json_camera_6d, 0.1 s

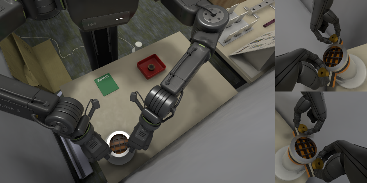R -118 187 511, -12 40 91, 70 69 -21, 18, tips 11 24 104, 20 55 106, 5 54 105, -9 36 47, -18 35 43. L -11 168 533, -9 40 91, 48 -79 40, 18, tips 13 -24 104, 20 -55 105, 5 -56 106, -8 -36 47, -18 -35 43. Base. Camera 722, 10 -42 -90
{"right": {"position": [-0.118, 0.187, 0.511], "rotation": [0.709, -0.607, 0.360, 0.695, 0.687, -0.211], "gripper": 0.018, "thumb": [0.011, 0.024, 0.104], "index": [0.020, 0.055, 0.106], "middle": [0.005, 0.054, 0.105], "ring": [-0.009, 0.036, 0.047], "little": [-0.018, 0.035, 0.043]}, "left": {"position": [-0.011, 0.168, 0.533], "rotation": [-0.875, -0.469, 0.120, 0.476, -0.785, 0.396], "gripper": 0.018, "thumb": [0.013, -0.024, 0.104], "index": [0.020, -0.055, 0.105], "middle": [0.005, -0.056, 0.106], "ring": [-0.008, -0.036, 0.047], "little": [-0.018, -0.035, 0.043]}, "base": [0.000, 0.000, 0.000]}

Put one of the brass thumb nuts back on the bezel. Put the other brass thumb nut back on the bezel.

{"right": {"position": [-0.118, 0.187, 0.511], "rotation": [0.976, -0.132, 0.171, 0.190, 0.903, -0.386], "gripper": 0.003, "thumb": [0.014, 0.036, 0.100], "index": [0.019, 0.046, 0.103], "middle": [0.005, 0.048, 0.104], "ring": [-0.009, 0.036, 0.047], "little": [-0.018, 0.034, 0.043]}, "left": {"position": [-0.010, 0.168, 0.533], "rotation": [-0.467, -0.823, 0.322, 0.878, -0.390, 0.277], "gripper": 0.004, "thumb": [0.013, -0.037, 0.100], "index": [0.019, -0.048, 0.103], "middle": [0.005, -0.045, 0.102], "ring": [-0.008, -0.036, 0.047], "little": [-0.018, -0.035, 0.043]}, "base": [0.000, 0.000, 0.000]}
